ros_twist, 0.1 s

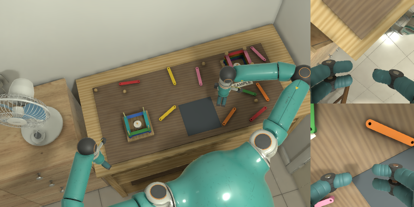R 414 -264 80, 0 1 -100, -79 62 0, 28, tips 0 -23 130, 12 21 131, -12 22 131. L 363 392 154, 1 1 -100, -86 -52 -1, 27, tips 0 23 130, 12 -21 131, -12 -21 131. Base. Camera -129 252 1585, 40 -13 -91, -44 -90 -7

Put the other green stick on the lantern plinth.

right_twist: {linear: {x: -0.019, y: -0.238, z: -0.032}, angular: {x: 0.02, y: 0.00, z: -0.30}}
right_gripper: {position: 0.027}
right_thumb: {thumb_x: 0.000, thumb_y: 0.000, thumb_z: 0.000}
right_index: {index_x: 0.000, index_y: 0.000, index_z: 0.000}
right_middle: {middle_x: 0.000, middle_y: 0.000, middle_z: 0.000}
left_twist: {linear: {x: 0.000, y: 0.000, z: 0.000}, angular: {x: 0.00, y: 0.00, z: 0.00}}
left_gripper: {position: 0.027}
left_thumb: {thumb_x: 0.000, thumb_y: 0.000, thumb_z: 0.000}
left_index: {index_x: 0.000, index_y: 0.000, index_z: 0.000}
left_middle: {middle_x: 0.000, middle_y: 0.000, middle_z: 0.000}
cmd_vel: {linear: {x: 0.000, y: 0.000}, angular: {z: 0.00}}
